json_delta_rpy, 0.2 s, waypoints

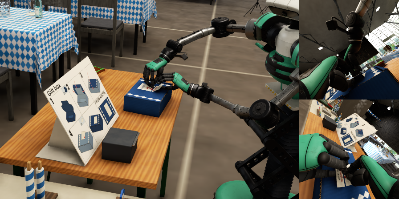R 614 -209 89, 15 10 -98, 85 50 18, 0, tips 14 47 122, 22 50 125, 5 50 124, -12 50 122, -28 53 110. L 573 -180 107, 79 -43 -45, -41 19 -89, 18, tips 15 -29 124, 21 -62 125, 4 -62 125, -12 -63 122, -27 -65 109. Base. Camera 967 1566 811, -18 -90 -40, -98 16 8

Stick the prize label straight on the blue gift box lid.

{"right": {"position": {"x": -1.2, "y": -0.9, "z": -6.1}, "rotation": {"roll": -0.2, "pitch": 0.7, "yaw": 0.0}, "thumb": {"thumb_x": 4.5, "thumb_y": 21.2, "thumb_z": -11.1}, "index": {"index_x": -2.9, "index_y": -14.7, "index_z": -6.8}, "middle": {"middle_x": 0.3, "middle_y": -6.7, "middle_z": -3.0}, "ring": {"ring_x": 0.0, "ring_y": -0.1, "ring_z": 0.0}, "little": {"little_x": 0.1, "little_y": 0.0, "little_z": 0.0}}, "left": {"position": {"x": -15.4, "y": 7.5, "z": 3.0}, "rotation": {"roll": -0.1, "pitch": 0.0, "yaw": 0.0}, "grip": 0.15, "thumb": {"thumb_x": 1.0, "thumb_y": -3.6, "thumb_z": -0.9}, "index": {"index_x": 0.0, "index_y": 0.1, "index_z": 0.0}, "middle": {"middle_x": 0.0, "middle_y": 0.0, "middle_z": 0.9}, "ring": {"ring_x": 0.0, "ring_y": -0.1, "ring_z": 0.0}, "little": {"little_x": 0.0, "little_y": -0.2, "little_z": 0.0}}, "base": {"forward": 0.0, "left": -0.1, "turn_left": 0.0}}
